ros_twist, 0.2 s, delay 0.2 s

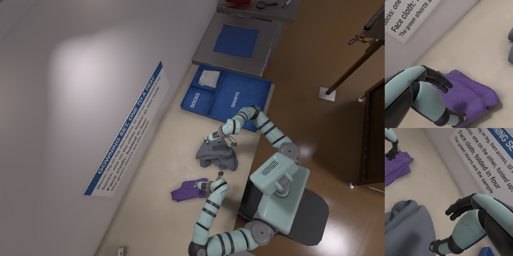R 536 -80 181, 0 1 -100, 84 55 1, 52, tips 13 7 104, 18 72 106, 3 71 106. L 480 161 81, 0 0 -100, -91 -40 0, 47, tips 12 -9 104, 18 -69 105, 4 -69 105. Base. Camera 390 227 1213, 27 -29 -92, -87 -49 -10

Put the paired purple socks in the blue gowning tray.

right_twist: {linear: {x: 0.000, y: 0.000, z: 0.000}, angular: {x: 0.00, y: 0.00, z: 0.00}}
right_gripper: {position: 0.052}
right_thumb: {thumb_x: 0.000, thumb_y: 0.000, thumb_z: 0.000}
right_index: {index_x: 0.000, index_y: 0.000, index_z: 0.000}
right_middle: {middle_x: 0.000, middle_y: 0.000, middle_z: 0.000}
left_twist: {linear: {x: -0.004, y: 0.071, z: 0.092}, angular: {x: 0.00, y: 0.01, z: -0.47}}
left_gripper: {position: 0.048}
left_thumb: {thumb_x: 0.000, thumb_y: 0.000, thumb_z: 0.000}
left_index: {index_x: 0.000, index_y: 0.000, index_z: 0.000}
left_middle: {middle_x: 0.000, middle_y: 0.000, middle_z: 0.000}
cmd_vel: {linear: {x: 0.000, y: 0.000}, angular: {z: 0.00}}
